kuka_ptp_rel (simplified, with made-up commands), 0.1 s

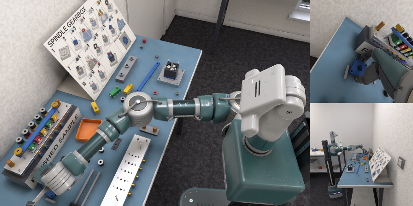R joints 91 -1 -97 52 -122 81 -93, 708 71 14, 0 0 -100, 88 -48 0, 53, tips 15 12 124, 24 80 125, 7 80 125, -10 40 60, -21 40 54. Torso joints 599. Base. Camera 310 351 915, 5 -61 -79, -100 -8 0

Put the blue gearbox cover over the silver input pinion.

PTP_REL {A1 0.45, A2 0.01, A3 0.18, A4 0.00, A5 0.28, A6 0.30, A7 -0.27}
GRIP(38.1)
SET_ring({ring_x 0.9, ring_y 0.9, ring_z -1.4})
SET_little({little_x -0.3, little_y 1.1, little_z -1.3})
